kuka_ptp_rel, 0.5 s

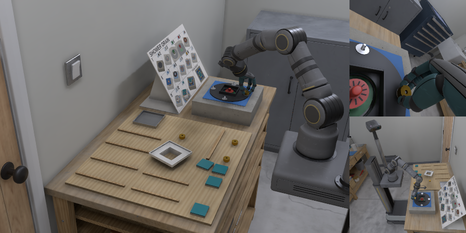R joints 37 38 5 88 -44 68 119, 384 -344 95, 0 0 -100, -65 -76 0, 15, tips 7 25 104, 19 50 105, 3 55 106. Torso joints 585. Base. Camera 91 1360 947, 30 -81 -50, -94 -35 2

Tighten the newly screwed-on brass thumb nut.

PTP_REL {A1 0.03, A2 -0.21, A3 0.00, A4 0.02, A5 0.07, A6 0.13, A7 -0.17}
GRIP(20.7)
SET_thumb({thumb_x -13.5, thumb_y -26.8, thumb_z 9.3})
SET_index({index_x 2.1, index_y 15.0, index_z 5.5})
SET_middle({middle_x -0.9, middle_y 14.7, middle_z 5.2})
